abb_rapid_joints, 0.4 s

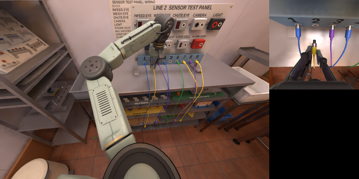R joints -42 107 72 86 -97 -103 -62, 792 -18 994, 17 4 -98, 27 -96 0, 13. Torso joints 582. Base. Head 10 45. Camera 236 14 1314, 70 12 -71, 17 -99 0
MoveAbsJ [-42.2,106.7,72.2,85.8,-97.0,-103.5,-61.8], vmax, fine, tool0;
g_MoveTo 13.1;
Set_torso [582.1];
Set_base [0.0,0.0,0.0];
Set_head [9.9,45.0];

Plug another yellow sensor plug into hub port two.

MoveAbsJ [-42.1,106.7,72.2,85.7,-97.0,-103.5,-61.7], vmax, fine, tool0;
g_MoveTo 0.0;
Set_head [9.8,44.9];
